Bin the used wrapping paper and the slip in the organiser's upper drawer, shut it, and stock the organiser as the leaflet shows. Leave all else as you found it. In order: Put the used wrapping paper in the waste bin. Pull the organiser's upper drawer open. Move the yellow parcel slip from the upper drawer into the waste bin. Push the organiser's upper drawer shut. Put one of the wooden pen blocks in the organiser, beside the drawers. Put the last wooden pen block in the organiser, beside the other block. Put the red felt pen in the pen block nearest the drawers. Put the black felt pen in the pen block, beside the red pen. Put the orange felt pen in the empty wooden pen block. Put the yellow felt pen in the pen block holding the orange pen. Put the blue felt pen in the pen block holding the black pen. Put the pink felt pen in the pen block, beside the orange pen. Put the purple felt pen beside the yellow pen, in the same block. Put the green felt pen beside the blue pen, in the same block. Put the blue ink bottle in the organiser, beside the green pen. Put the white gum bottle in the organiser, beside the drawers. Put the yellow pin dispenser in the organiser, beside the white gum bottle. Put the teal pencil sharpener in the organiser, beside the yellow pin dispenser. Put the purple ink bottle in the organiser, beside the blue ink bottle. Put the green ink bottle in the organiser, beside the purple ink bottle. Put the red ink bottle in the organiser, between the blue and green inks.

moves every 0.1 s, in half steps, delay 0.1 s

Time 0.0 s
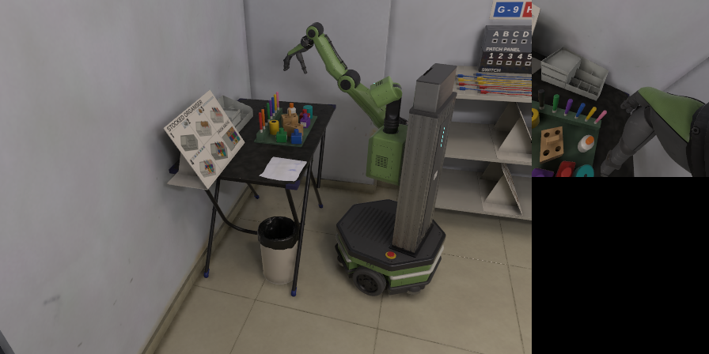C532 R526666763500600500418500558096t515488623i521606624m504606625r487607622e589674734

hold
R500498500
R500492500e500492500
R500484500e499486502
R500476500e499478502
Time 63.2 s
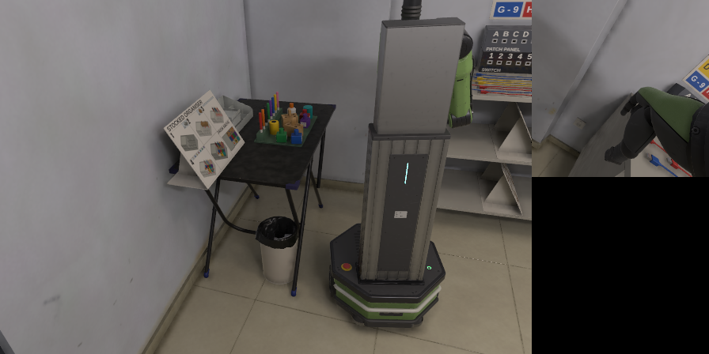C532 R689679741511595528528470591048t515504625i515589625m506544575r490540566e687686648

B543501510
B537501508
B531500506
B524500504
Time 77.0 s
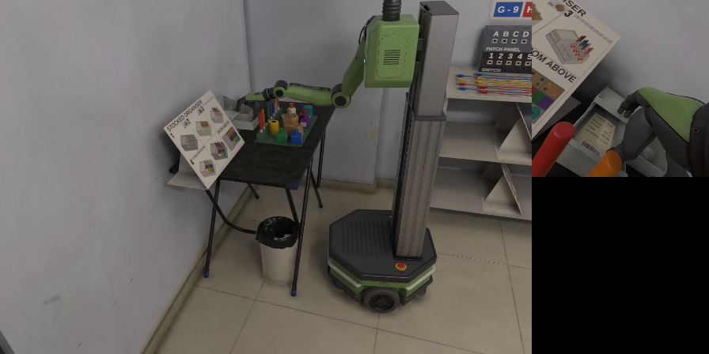C532 R463707731459590512414457527070t515504624i524589626m506589625r490540566e576682708

R511502495497502490500
R507502497497502493500
R505502496497502493500
R507502497499502492500
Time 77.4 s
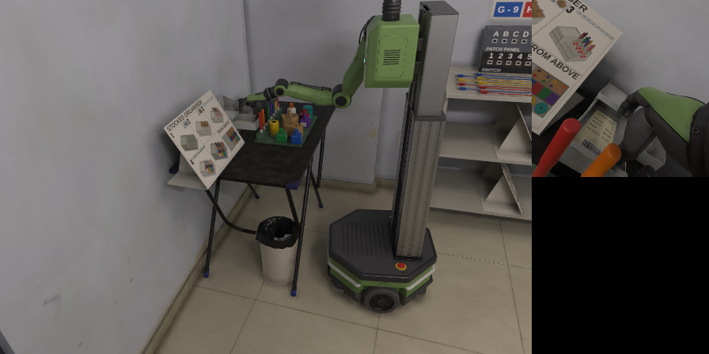C532 R466708730465593511412463528070t515504624i524589626m506589625r490540566e576682708

R507500497499502492500t501500501
R507502497497502493500
R507502497497502493500
R507502497497502493500
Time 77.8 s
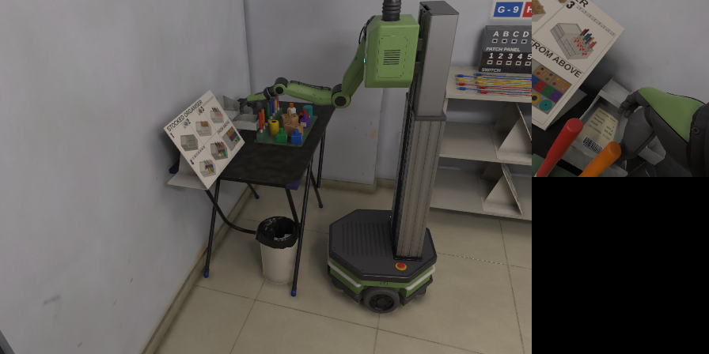C532 R467708729470595510410468530070t515504625i524589626m506589625r490540566e576682708

R506502499497502493500t500500499
hold
hold
hold
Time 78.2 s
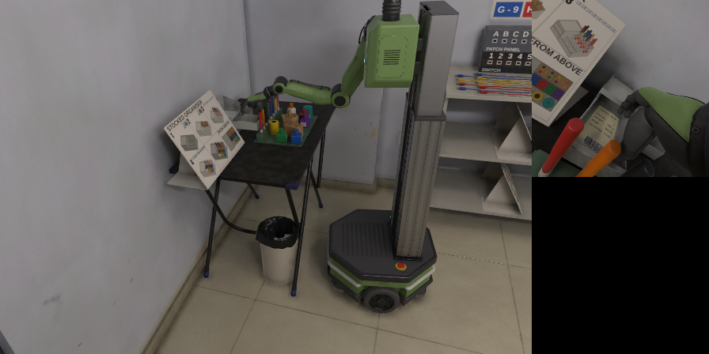C532 R468709729474596509409472532069t515505624i524589626m506589625r490540566e575682708

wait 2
R498502496497500493500t500505500i500496500m500495500
R493502493495502487500
R486502488493502483500i500496500
R486504485492502480500t500506500m500498500r500500499
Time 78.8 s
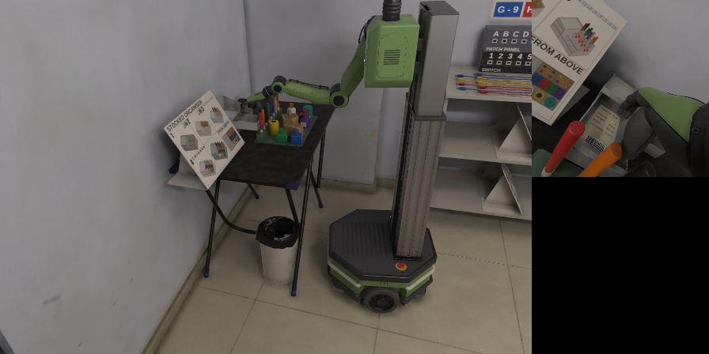C532 R468709728478597507408477533063t515508624i524586626m506586625r490540566e573681707

R486506485492502477500t499500500m501500500
R488506486491502479500
R490510490493502483500t500498500
R495516494495502489500r500500501
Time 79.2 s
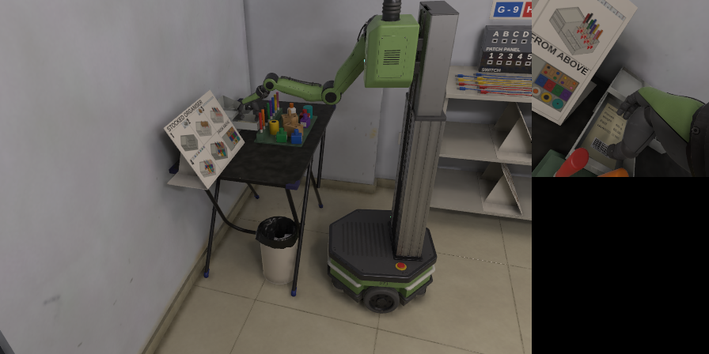C532 R466710725493600501407493535059t515510624i524584626m507584625r490540566e563676706

R497520498
R498522499
R500520500500500500500
R500516500
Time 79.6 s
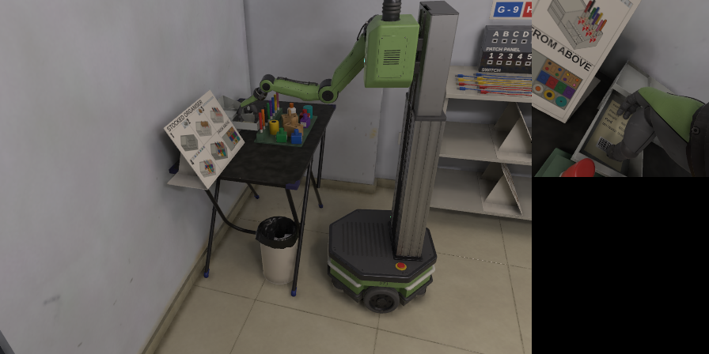C532 R465714724498600499407499536060t515510624i524584626m507585625r490540566e561674705

R500510500
hold
hold
Rm499500500
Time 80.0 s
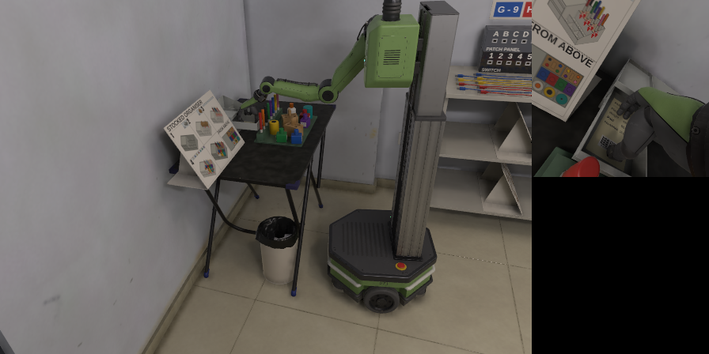C532 R465716724498600499407499536060t515510624i524584626m506584625r490540566e561674705

hold
Rt500500501
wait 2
Rm500499500
Rt500503500i500496500m500495500
hold
Ri500495499m500495500
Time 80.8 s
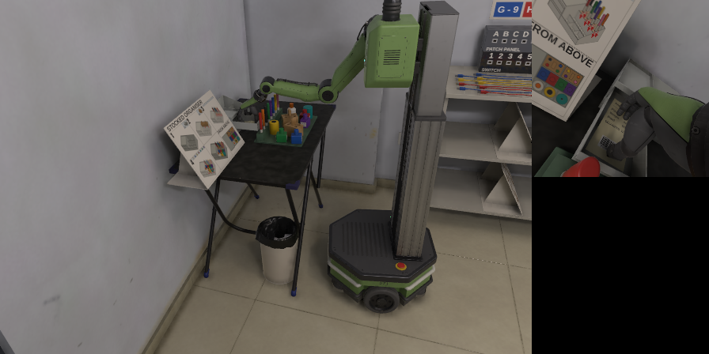C532 R465716724498600499407499536057t515510625i524582626m506582625r490540566e561674705

Rt500503500i500495500m500495500
Rt500504500i500495500m501495500
Ri500495500m501495500
Rt500504500i500495500m500495500
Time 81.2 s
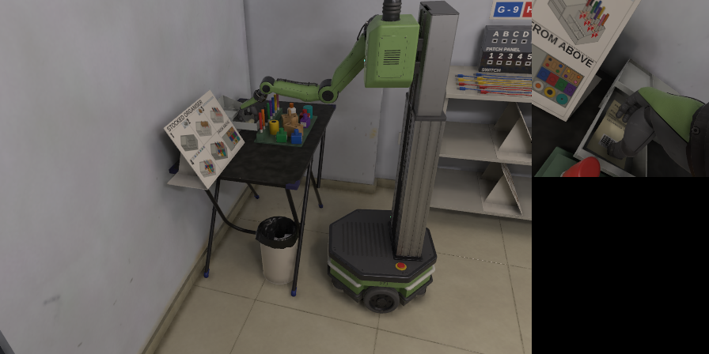C532 R465716724498600499407499536048t515513625i524576625m506576625r490540566e561674705

Rt500504500i500495500m500495500
Rt500505500i500495500m500495500
Rt500505500i500495500m500495500
Rt500506500i500495500m500495500
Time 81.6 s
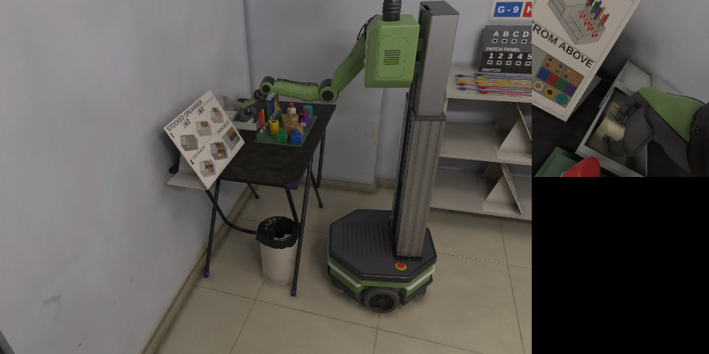C532 R465716724498600499407499536038t515517625i524569625m507569625r490540566e561674705

Rt500506500i500495500m500495500
Rt500506500i500495500m500495500
Rt500506500i500495500m500495500
Rt500507500i500495500m500495500
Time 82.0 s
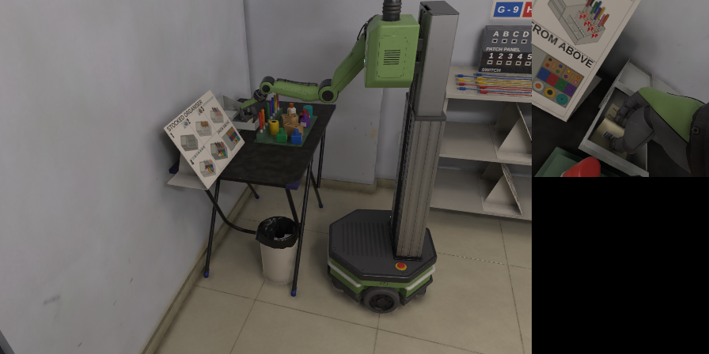C532 R465716724498600499407499536025t515523625i524563625m506563625r490540566e561674705

Rt500507500i500495500m500495500
Rt500507500i500495500m500495500
Rt500507500i500494500m500495500
Rt500506500i500494500m500495500
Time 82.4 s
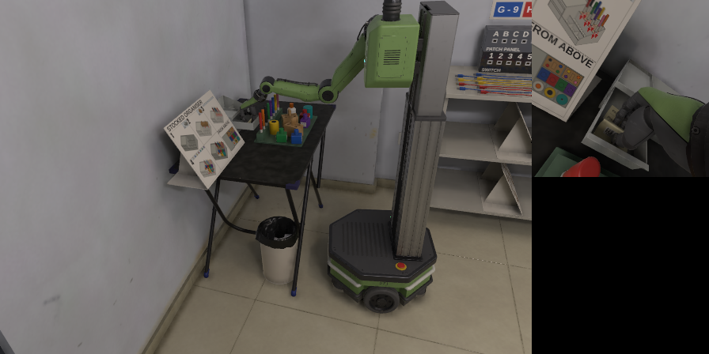C532 R465716724498600499407499536011t515531625i524557626m506557625r490540566e561674705

Rt500506500i500494500m500494500
Rt500506500i500494499m500494500
Rt500506500i500494499m500494500
Rt500507499
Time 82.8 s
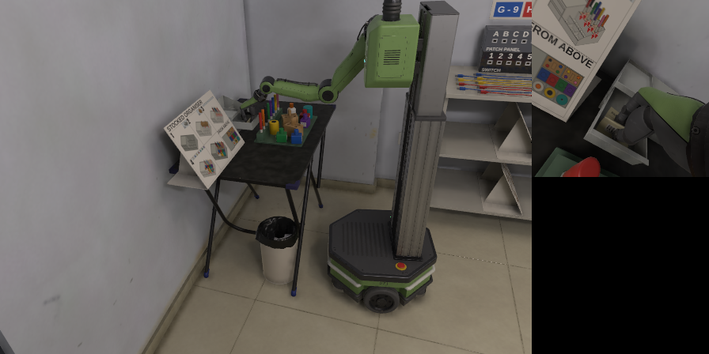C532 R465716724498600499407499536000t515536625i524551626m507551626r490540566e561674705

Rt500509498i498496499m499496498r500500499
Rt501519494i497493497m499491495r500500497
Rt502526490i496489495m498488493
Rt502527489i496488495m498487493r500500497
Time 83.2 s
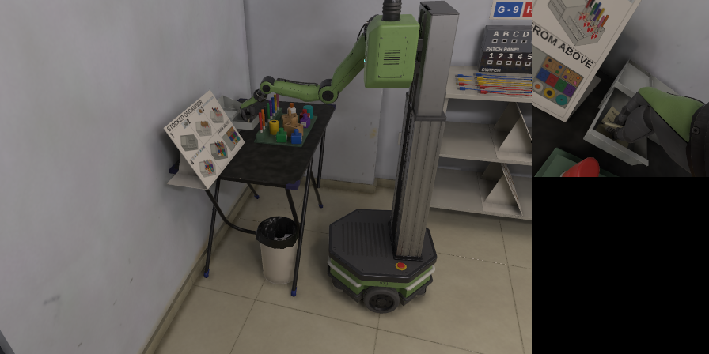C532 R465716724498600499407498536000t516538626i524549625m508550626r490541564e561674705

Rr500500497
hold
Rr500500497
hold
Rr500501497
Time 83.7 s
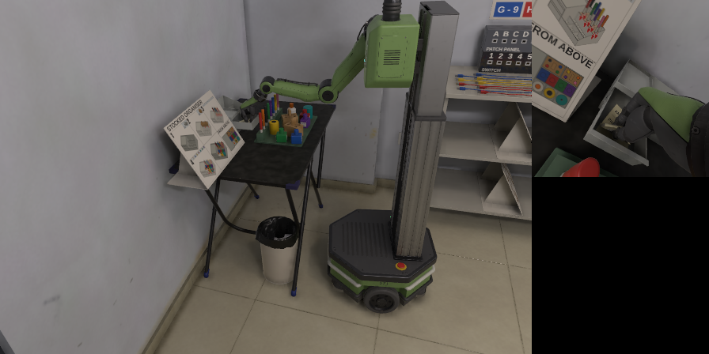C532 R465716724498600499407498536000t514538625i523548625m506549626r490541561e561674705

Rr500501497
R503508500
Rr500501498
hold
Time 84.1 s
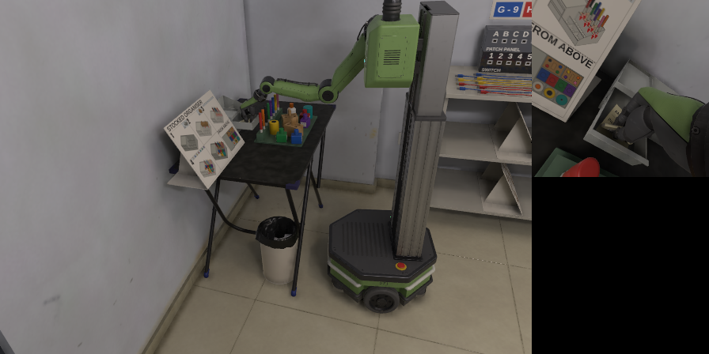C532 R465716724498600499407498536000t514538625i523548625m506549626r490542557e561674705

R502500501r500501499
R502486501
R500472500
R500462500
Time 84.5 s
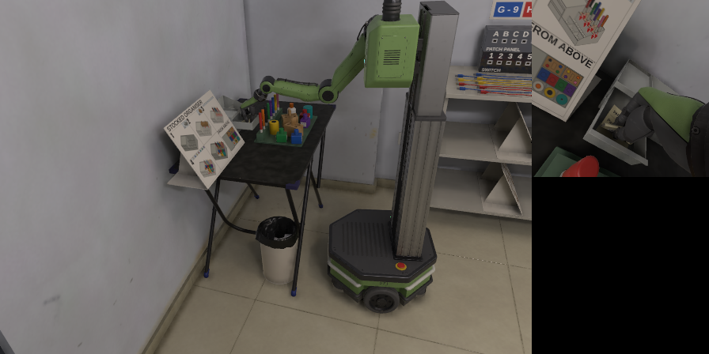C532 R465715724498600499407499536000t514538625i523548625m506549626r490543556e561674705

R501452498
R500442500
R498434499
R500434500501500498500
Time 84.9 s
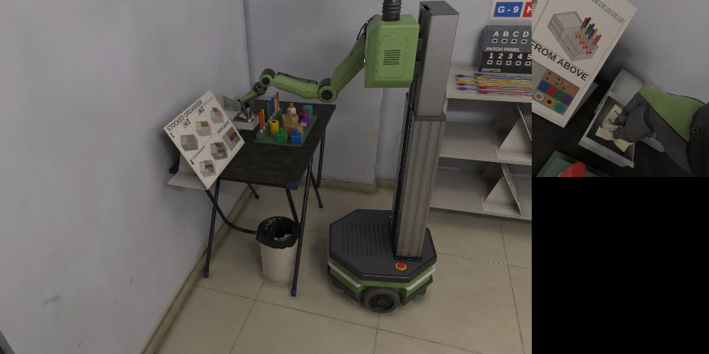C532 R465705724498600499407498536000t514538625i523548625m506549626r490543556e560673706

R500442500
R500454500
R500470500500500500500
hold
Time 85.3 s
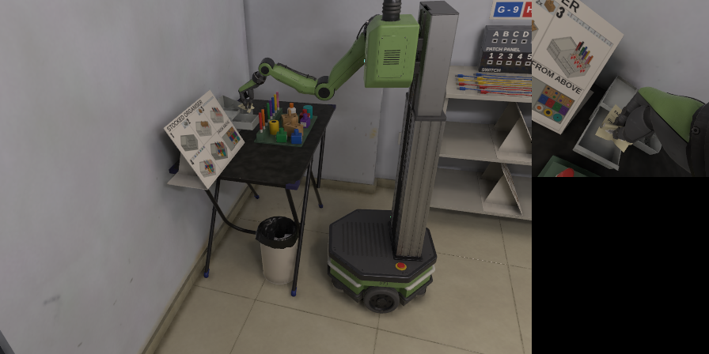C532 R465693724499600500407499536000t514538625i523548625m506549626r490543556e557671707

hold
hold
hold
R497482510500504503500
R497460525501508506500
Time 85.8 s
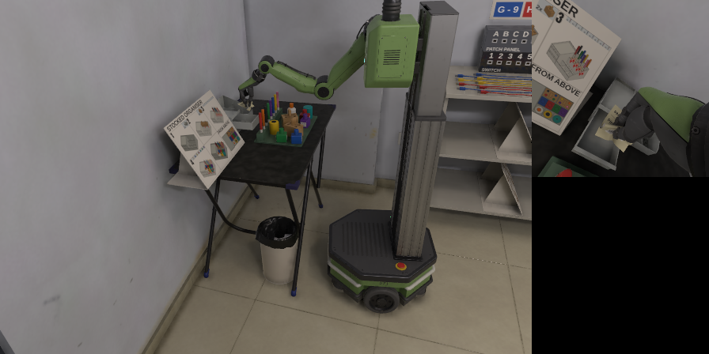C532 R465692724499600500407499536000t514538625i523548625m506549626r490543556e556670707

R501438540501514508500
R510426549500520507500
R526426550497526510500
R546438545495532511500
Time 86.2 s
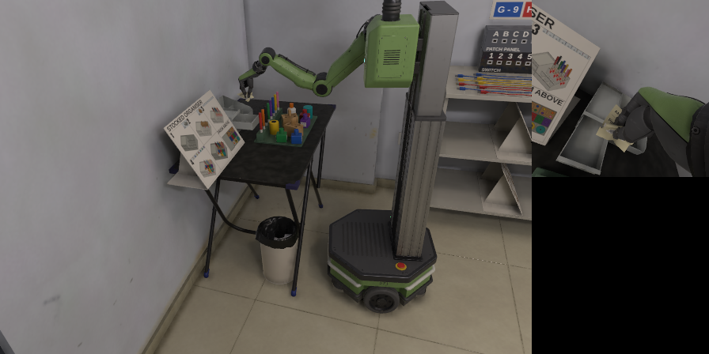C532 R465680731494600501411494545000t514538625i523548625m506549626r490543556e555667712

R571470531491534509500
R587494515490534507500
R593516500489530505500
R588522494490526503500
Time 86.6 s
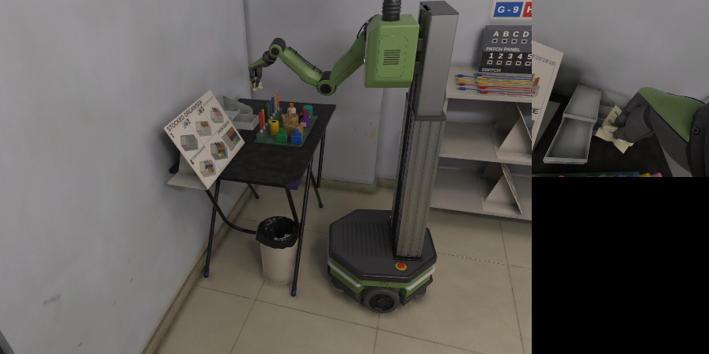C532 R478672738486599498424491565000t514538625i523548625m506549626r490543556e563671719

R557506499496518502500
R521486508
R501484508502502501500
hold
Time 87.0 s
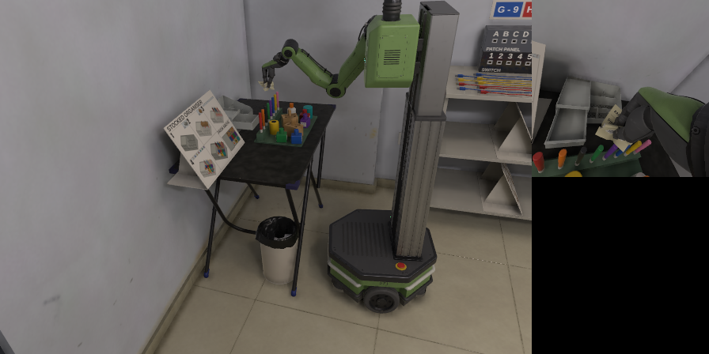C532 R490673738483598496434491574000t514538625i523548625m506549626r490543556e572675722

hold
hold
hold
hold
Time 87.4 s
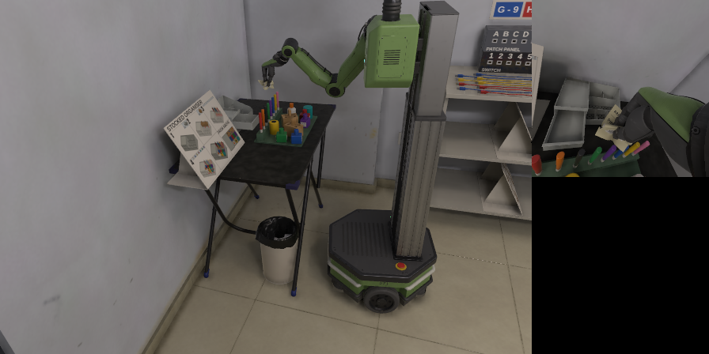C532 R490672738482598496434491574000t514538625i523548625m506549626r490543556e572674723

B500500502
B500500507
B499500515
B498500523
R498500499 B498500531
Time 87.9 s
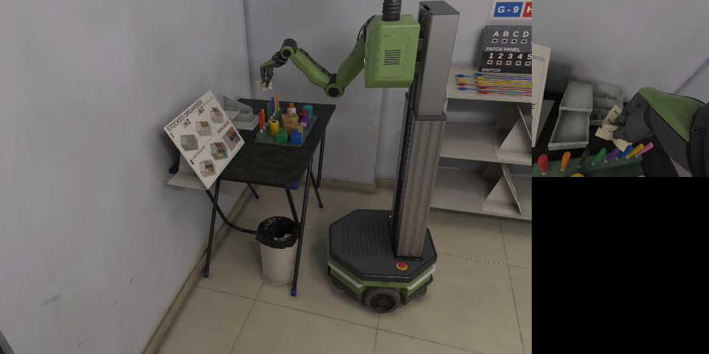C532 R488672735483598496432491573000t514538625i523548625m506549626r490543556e571674722

B498500538
R498500499 B497500545
B496500552
B496500559
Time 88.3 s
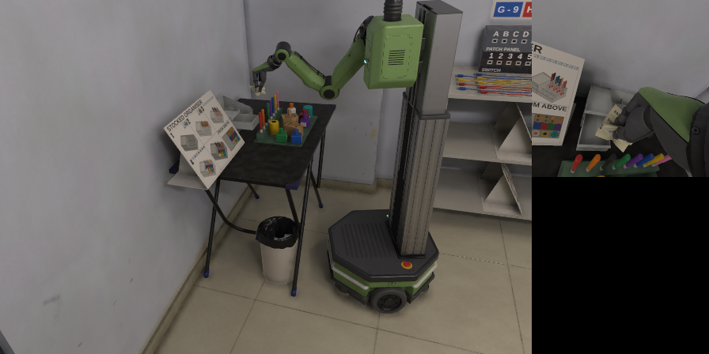C532 R479672719483598494424491564000t514538625i523548625m506549626r490543556e563674716

R501498498 B496500564
R500500497 B496500569
B495500573
B495500577
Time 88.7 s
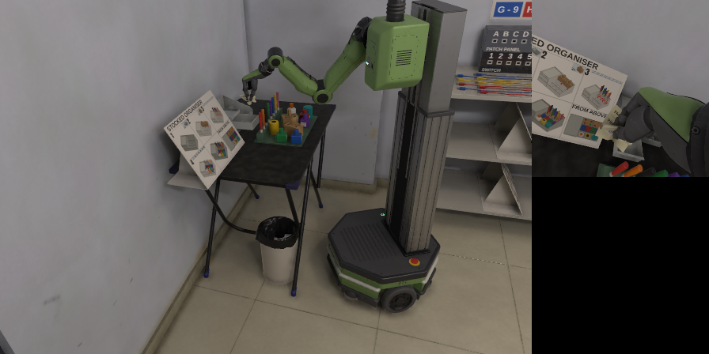C532 R469672690485598491413491548000t514538625i523548625m506549626r490543556e553674704

B495500581
B495500584
B494499586
B494499586
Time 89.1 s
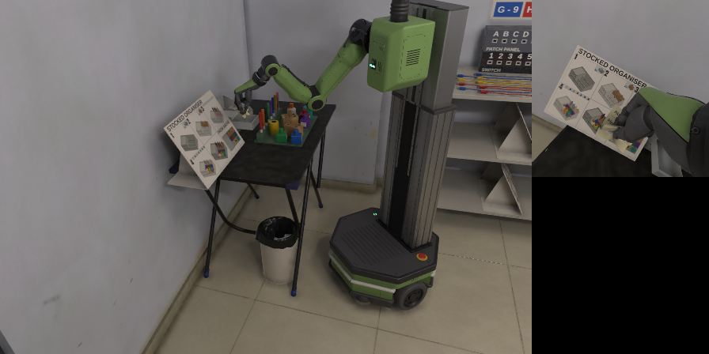C532 R464672653487598487404491527000t514539625i523548625m506549626r490543556e543674687

R501498498 B494499587
B495499587
B495499586
B495499584
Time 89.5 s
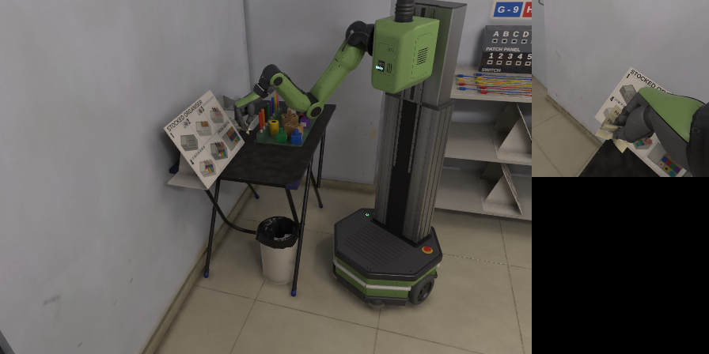C532 R469672613491598484400491501000t514539625i523548625m506549626r490543556e536674666

B495499581
B495499577
B495500573
R500500500 B495500568
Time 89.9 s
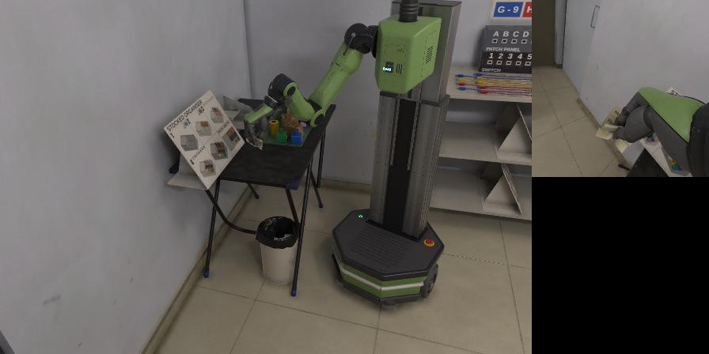C532 R482672579495598483403491478000t514539625i523548625m506549626r490543556e536674645

B496500564
B496500558
B497500552
B497500545
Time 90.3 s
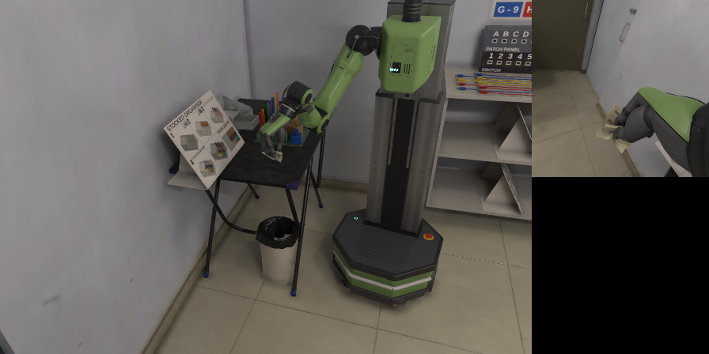C532 R498672555498598482408491461000t514539625i523548625m506549626r490543556e539674629

R500500503 B498500538
B498500530
B499500522
B499500515
